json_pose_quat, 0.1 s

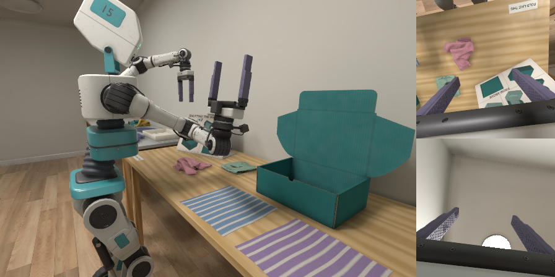R 326 -508 502, 17 0 99, -3 100 0, 128. L 482 121 380, 0 0 -100, 0 100 0, 128. Base. Camera -98 -1043 405, 52 83 -20, 84 -54 0
{"right": {"position": [0.326, -0.508, 0.502], "rotation": [0.996, 0.000, 0.084, 0.015], "gripper": 0.128}, "left": {"position": [0.482, 0.121, 0.380], "rotation": [0.000, -0.001, 1.000, 0.000], "gripper": 0.128}, "base": [0.000, 0.000, 0.000]}

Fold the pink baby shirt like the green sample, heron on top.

{"right": {"position": [0.362, -0.507, 0.474], "rotation": [0.963, -0.058, 0.263, -0.003]}}
